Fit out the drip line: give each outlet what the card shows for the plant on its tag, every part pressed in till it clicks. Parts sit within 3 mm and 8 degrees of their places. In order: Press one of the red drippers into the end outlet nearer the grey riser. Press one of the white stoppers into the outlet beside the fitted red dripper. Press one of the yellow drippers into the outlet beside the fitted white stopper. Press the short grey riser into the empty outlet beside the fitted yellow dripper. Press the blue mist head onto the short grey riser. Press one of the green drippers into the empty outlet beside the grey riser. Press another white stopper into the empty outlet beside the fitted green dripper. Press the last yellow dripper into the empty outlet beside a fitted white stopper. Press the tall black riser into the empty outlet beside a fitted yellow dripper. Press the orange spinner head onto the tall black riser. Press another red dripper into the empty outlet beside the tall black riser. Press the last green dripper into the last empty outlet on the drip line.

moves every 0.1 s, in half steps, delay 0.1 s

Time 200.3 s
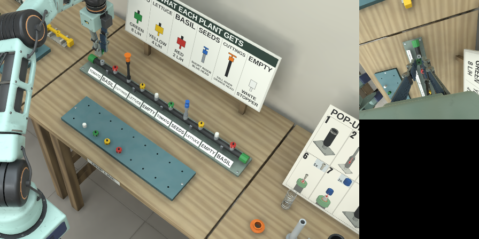C554 R450789535500600500561500579017e418697456

hold
R500520498
R498538498
R500542500
R500534500
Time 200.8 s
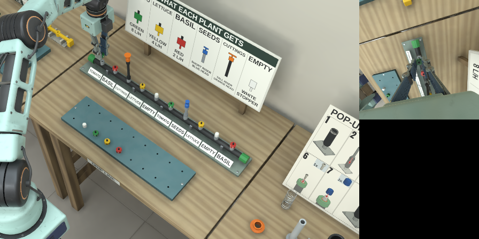C554 R450794534500600500561500579017e418698457

R500530500
R500528500
R500532498
R500538498
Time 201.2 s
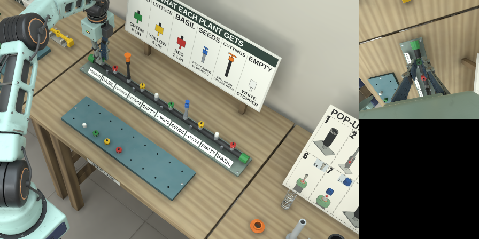C554 R450799534500600500561500579017e418701458

R500540498
R500540498
hold
hold
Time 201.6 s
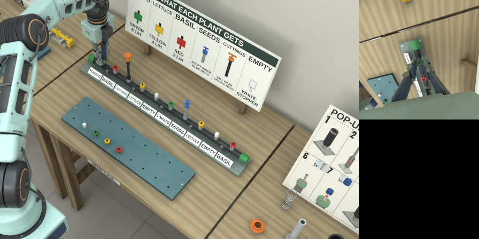C554 R450800534500600501561499579017e418701458

R500514498
R500498498
R500496498
R500494498
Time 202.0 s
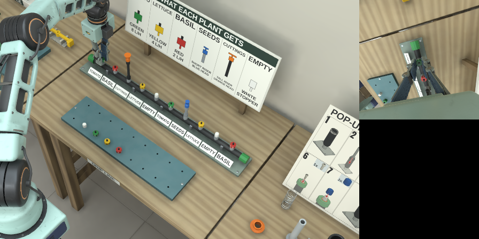C554 R450800535500600500561500579017e418701458

hold
hold
R500494498500500500517
hold
hold
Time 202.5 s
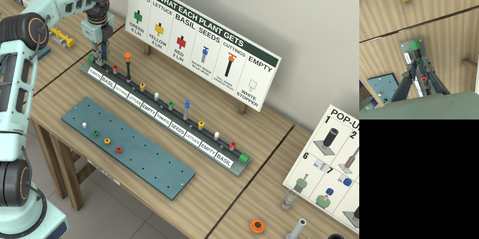C554 R450800534500600500561500579023e418701458

hold
hold
hold
R500494500
R500480500
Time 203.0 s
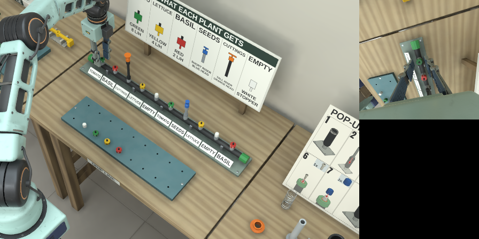C554 R450799534500600500561500579034e418700458

R500460500
R498442500
R496428497500500500540
R494426491500500500540e487466485
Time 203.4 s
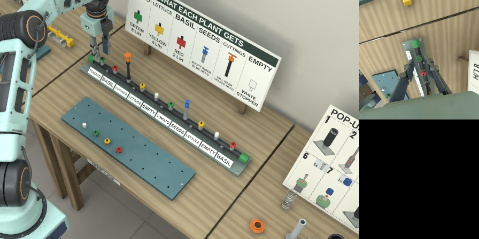C554 R450791534500600500561500579034e418697456

R489426486498500500540
R480430478498500500540
R475436469500500500540
R469444461500500500540
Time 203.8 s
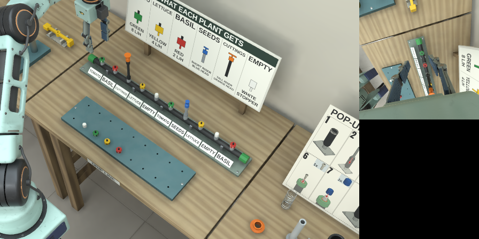C554 R448776531500600500561500579069e414688452

R464454454498500500540
R461464450498500500540
R466476455
R476486467
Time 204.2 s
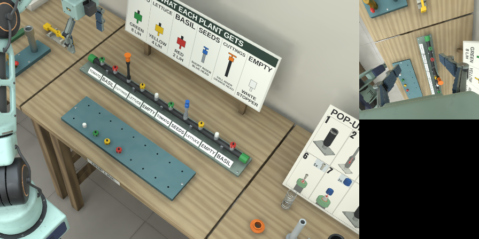C554 R440765521500600500561499579126e408675442

R485496481
R493500493
hold
hold
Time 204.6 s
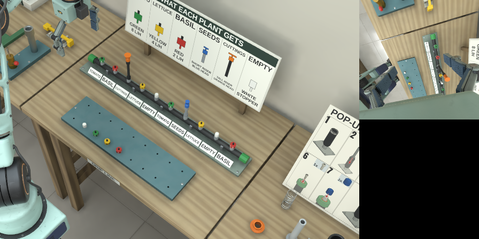C554 R436764516500600500561500579138e405670438

hold
hold
hold
hold
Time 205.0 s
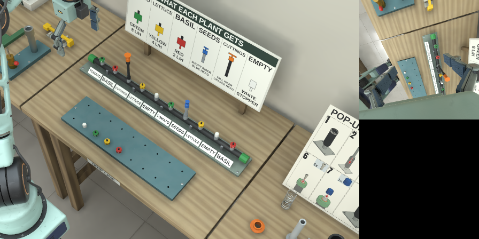C554 R436764517500600500561500579138e405670438

hold
hold
hold
hold
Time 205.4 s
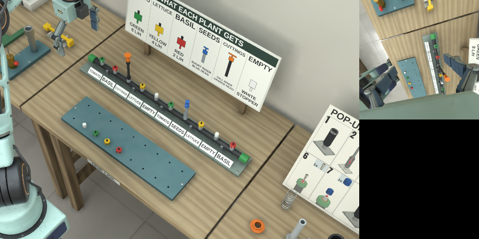C554 R436764517500600500561500579138e405670438

hold
hold
hold
hold
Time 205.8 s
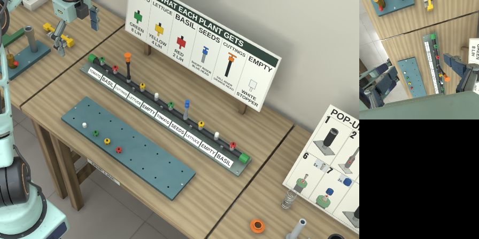C554 R436764517500600500561500579138e405670438

done
